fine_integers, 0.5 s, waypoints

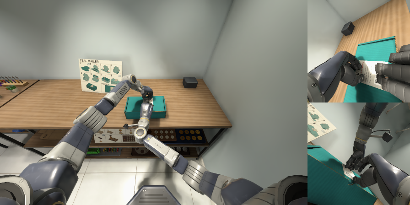R 606 46 113, 80 -18 -58, 58 0 81, 19, tips 15 28 125, 24 62 126, 7 62 126, -10 41 66, -21 39 60. L 696 46 99, 1 0 -100, -60 80 0, 21, tips 14 -27 124, 21 -61 124, 4 -65 124, -12 -67 122, -27 -69 109. Base. Head 0 45. Camera 111 1 641, 71 0 -70, 0 -100 0
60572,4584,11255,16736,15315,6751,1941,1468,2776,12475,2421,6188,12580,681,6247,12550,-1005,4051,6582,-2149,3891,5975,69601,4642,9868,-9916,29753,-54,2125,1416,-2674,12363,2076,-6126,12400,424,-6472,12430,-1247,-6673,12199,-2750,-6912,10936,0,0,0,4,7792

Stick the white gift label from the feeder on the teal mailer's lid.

60929,4505,10953,16746,15327,6741,1625,1532,3094,12433,2417,6181,12581,679,6247,12554,-1010,4052,6506,-2072,3902,5918,69545,4639,8594,-9922,29819,-69,2616,1529,-2609,12492,2065,-6964,12571,428,-6856,12591,-1249,-6669,12202,-2752,-6896,10934,8,-16,-3,21,7792
